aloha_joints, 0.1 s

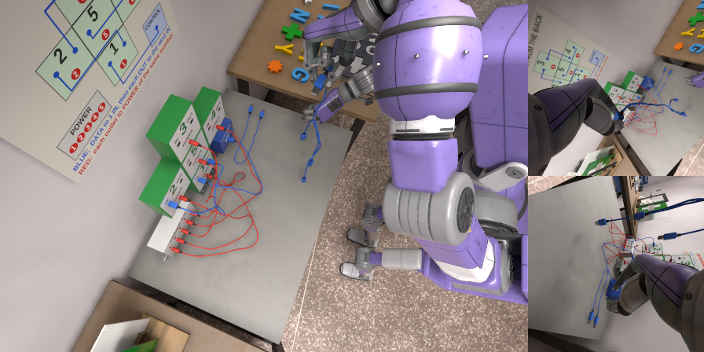R joints 45 77 -44 128 39 -28 -24, 471 -239 155, 67 -19 -72, 28 96 0, 13, tips 15 27 124, 15 67 126, 7 44 74, -10 41 66. L joints 163 5 -82 62 97 -110 28, 450 -6 635, -4 38 -93, -92 35 18, 2, tips 16 -36 124, 16 -61 125, 7 -45 63, -11 -43 55. Torso joints 442. Base. Camera 445 364 1094, 11 -34 -93, -96 -28 -1
[2.837, 0.090, -1.432, 1.080, 1.694, -1.922, 0.489, 0.02, 0.016, -0.036, 0.124, 0.016, -0.061, 0.125, 0.007, -0.045, 0.063, -0.011, -0.043, 0.055, 0.786, 1.348, -0.774, 2.228, 0.672, -0.495, -0.424, 0.14, 0.015, 0.027, 0.124, 0.015, 0.067, 0.126, 0.007, 0.044, 0.074, -0.010, 0.041, 0.066, 0.442, 0.000, 0.000, 0.000]

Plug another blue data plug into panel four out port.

[2.837, 0.090, -1.431, 1.080, 1.694, -1.922, 0.489, 0.00, 0.016, -0.045, 0.121, 0.018, -0.051, 0.122, 0.007, -0.045, 0.063, -0.011, -0.042, 0.056, 0.786, 1.348, -0.774, 2.228, 0.672, -0.495, -0.424, 0.14, 0.015, 0.027, 0.125, 0.015, 0.067, 0.125, 0.007, 0.044, 0.074, -0.010, 0.041, 0.066, 0.442, 0.000, 0.000, 0.000]
